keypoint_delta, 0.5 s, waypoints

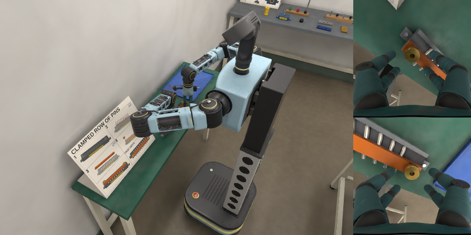R 75 1076 1181, 1 100 1, -1 -1 100, 61, tips 18 -39 131, 19 38 131, -19 32 131, -19 -32 131. L -34 1077 977, 1 100 -1, -25 1 97, 61, tips 19 40 131, 19 -38 131, -19 -32 131, -19 32 131. Base. Camera 1134, 0 72 70, 100 -1 0

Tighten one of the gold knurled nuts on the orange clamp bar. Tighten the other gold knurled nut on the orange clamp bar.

R501479506500499504501500495t500500500i500500500m500505500r500495500 L499487500501500495498501503t500499500i500499500m500495500r500504500 B500500500
